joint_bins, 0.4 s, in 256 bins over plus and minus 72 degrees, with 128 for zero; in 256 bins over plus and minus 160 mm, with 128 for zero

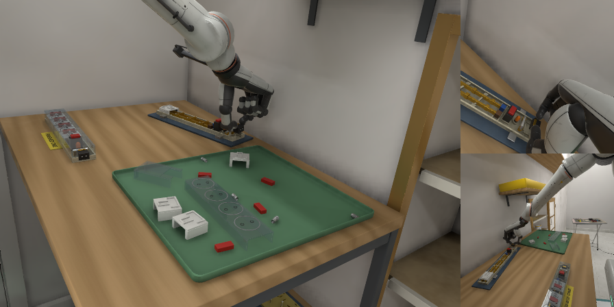R joints 5 27 99 46 24 -71, 756 30 40, 10 7 -99, 95 28 11, 6, tips 25 47 155, 25 85 157, 9 64 88, -14 61 80, -31 59 72. Torso joints 404. Camera 207 -762 365, 51 77 -38, 85 -53 8

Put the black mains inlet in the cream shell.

128 127 131 136 124 123 0 128 128 128 128 128 128 128 128 128 128 128 128 128 128 128 128
